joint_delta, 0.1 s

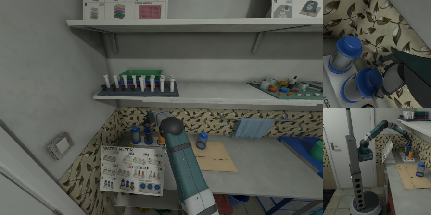R joints -4 47 73 22 0, 769 69 200, 0 0 -100, 100 8 0, 27, tips -5 17 124, 34 74 125, 7 45 70. Torso joints 731. Base. Camera 27 149 847, 83 -23 -50, -27 -96 0

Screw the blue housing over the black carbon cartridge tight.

R500500500500500487t500511501i500491499m500500500 B500500500
